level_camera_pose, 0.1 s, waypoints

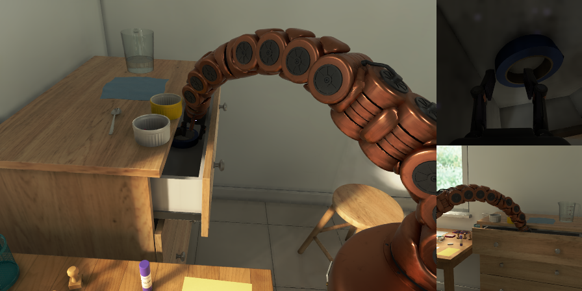R -68 542 949, -12 91 41, -99 -15 4, 47. Camera 1348, 2 53 85, 100 -4 0
R483636487488591541401485504047

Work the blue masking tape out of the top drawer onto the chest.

R484639489489590541401486504047
